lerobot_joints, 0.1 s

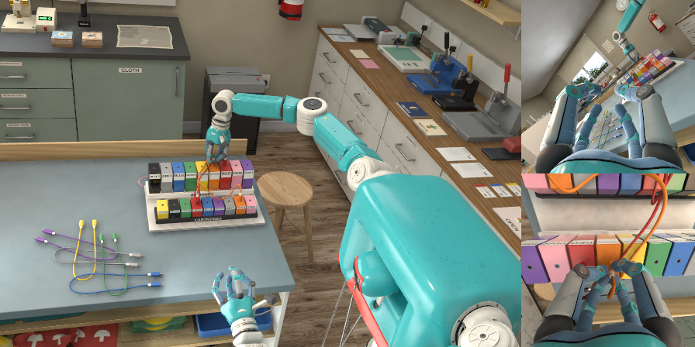R joints 26 92 -35 58 103 -80 17, 357 -733 140, 8 4 -100, 71 -70 3, 2, tips 0 -7 121, 14 0 123, 0 8 122, -4 0 120. L joints 58 19 -81 80 -139 -32 -70, 417 -154 183, 7 -96 26, -100 -7 0, 31, tips 0 22 123, 22 0 123, 0 -22 123, -21 0 123. Torso joints 514. Base. Camera 672 727 1123, -26 -78 -56, -96 23 12
{"right_j1.pos": 25.9, "right_j2.pos": 91.8, "right_j3.pos": -35.0, "right_j4.pos": 57.5, "right_j5.pos": 103.0, "right_j6.pos": -79.7, "right_j7.pos": 17.3, "right_grip.pos": 1, "right_thumb_x.pos": 0.0, "right_thumb_y.pos": -7.3, "right_thumb_z.pos": 121.3, "right_index_x.pos": 14.2, "right_index_y.pos": 0.0, "right_index_z.pos": 123.5, "right_middle_x.pos": 0.0, "right_middle_y.pos": 7.9, "right_middle_z.pos": 122.1, "right_ring_x.pos": -4.0, "right_ring_y.pos": 0.0, "right_ring_z.pos": 120.0, "left_j1.pos": 57.8, "left_j2.pos": 19.1, "left_j3.pos": -80.6, "left_j4.pos": 80.4, "left_j5.pos": -139.4, "left_j6.pos": -31.7, "left_j7.pos": -70.0, "left_grip.pos": 24, "left_thumb_x.pos": 0.0, "left_thumb_y.pos": 21.7, "left_thumb_z.pos": 123.4, "left_index_x.pos": 21.7, "left_index_y.pos": 0.0, "left_index_z.pos": 123.1, "left_middle_x.pos": 0.0, "left_middle_y.pos": -22.3, "left_middle_z.pos": 123.1, "left_ring_x.pos": -21.5, "left_ring_y.pos": 0.0, "left_ring_z.pos": 123.1, "t1.pos": 513.5, "forward.pos": 0.0, "left.pos": 0.0, "turn_left.pos": 0.0}

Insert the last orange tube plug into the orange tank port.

{"right_j1.pos": 26.0, "right_j2.pos": 91.7, "right_j3.pos": -35.0, "right_j4.pos": 57.5, "right_j5.pos": 102.8, "right_j6.pos": -79.5, "right_j7.pos": 17.4, "right_grip.pos": 0, "right_thumb_x.pos": 0.0, "right_thumb_y.pos": 16.7, "right_thumb_z.pos": 102.3, "right_index_x.pos": -23.8, "right_index_y.pos": 0.0, "right_index_z.pos": 90.5, "right_middle_x.pos": 0.0, "right_middle_y.pos": -27.1, "right_middle_z.pos": 90.2, "right_ring_x.pos": 25.9, "right_ring_y.pos": 0.0, "right_ring_z.pos": 92.1, "left_j1.pos": 57.8, "left_j2.pos": 19.1, "left_j3.pos": -80.6, "left_j4.pos": 80.4, "left_j5.pos": -139.5, "left_j6.pos": -31.8, "left_j7.pos": -69.9, "left_grip.pos": 24, "left_thumb_x.pos": 0.0, "left_thumb_y.pos": 21.7, "left_thumb_z.pos": 123.4, "left_index_x.pos": 21.4, "left_index_y.pos": 0.0, "left_index_z.pos": 123.3, "left_middle_x.pos": 0.0, "left_middle_y.pos": -22.4, "left_middle_z.pos": 123.0, "left_ring_x.pos": -21.4, "left_ring_y.pos": 0.0, "left_ring_z.pos": 123.1, "t1.pos": 513.8, "forward.pos": 0.2, "left.pos": 0.0, "turn_left.pos": 0.0}
